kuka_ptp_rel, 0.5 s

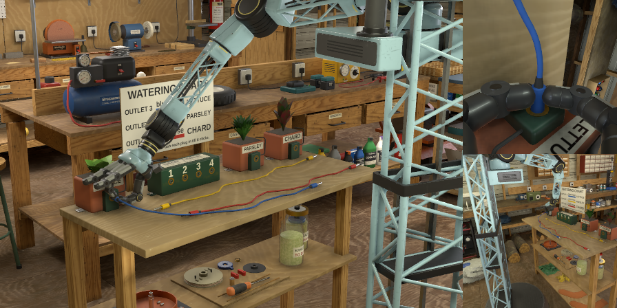R joints -28 96 37 65 27 17 -112, 471 741 43, -25 65 -72, -23 68 70, 6, tips 0 -17 157, 30 103 173, 0 12 159, -30 103 173. Torso joints 891. Base. Camera -1471 1229 735, 88 -40 -27, -41 -91 0

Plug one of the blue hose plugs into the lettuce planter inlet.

PTP_REL {A1 0.66, A2 -0.03, A3 0.79, A4 1.90, A5 -0.19, A6 -1.61, A7 -0.70}
GRIP(0.0)
SET_base({forward 0.2, left 0.0, turn_left -0.05})
